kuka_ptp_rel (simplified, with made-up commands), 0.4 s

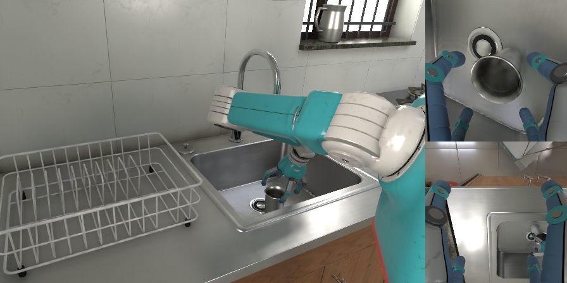R joints 94 13 -51 79 86 -112 -7, 417 41 418, 0 0 -100, 0 100 0, 126, tips 0 -73 123, 72 0 123, 0 72 123, -72 0 123. L joints 54 67 -76 106 -125 76 -17, 446 397 125, 17 28 -94, 27 -94 -23, 95, tips 0 54 123, 55 0 123, 0 -55 124, -55 0 124. Torso joints 426. Camera -468 367 686, 87 25 -42, 30 -95 4

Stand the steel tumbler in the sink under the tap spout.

R: PTP_REL {A1 0.00, A2 0.01, A3 0.01, A4 0.06, A5 0.01, A6 -0.01, A7 0.05}
L: PTP_REL {A1 -3.35, A2 -2.97, A3 -1.45, A4 -6.47, A5 -3.23, A6 -5.08, A7 -1.35}
L: GRIP(85.8)
L: SET_thumb({thumb_x 0.0, thumb_y 0.5, thumb_z 0.0})
L: SET_index({index_x -1.6, index_y 0.0, index_z 0.0})
L: SET_middle({middle_x 0.0, middle_y 1.9, middle_z 0.0})
L: SET_ring({ring_x 1.9, ring_y 0.0, ring_z 0.0})
